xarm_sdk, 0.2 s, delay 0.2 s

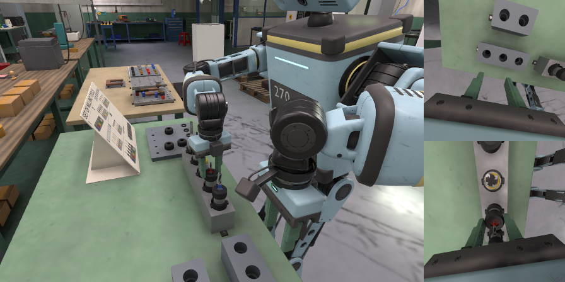R 399 78 976, -1 0 -100, -99 -17 0, 41. L 378 401 1058, 0 0 -100, -1 -100 0, 46. Base. Camera 592 655 1413, -28 -83 -48, -95 32 1
right.set_servo_cartesian([399.2, 78.0, 975.5, 179.7, 0.3, -80.1])
right.set_gripper_position(313)
left.set_servo_cartesian([377.6, 400.6, 1058.0, -179.9, 0.1, -0.6])
left.set_gripper_position(358)
base.move(0.0, 0.0, 0.0)

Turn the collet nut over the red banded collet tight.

right.set_servo_cartesian([400.2, 79.5, 974.6, 179.7, 0.2, -133.6])
right.set_gripper_position(238)
left.set_servo_cartesian([377.8, 401.1, 1057.5, -179.9, 0.0, -0.6])
base.move(-0.1, 0.1, 0.0)
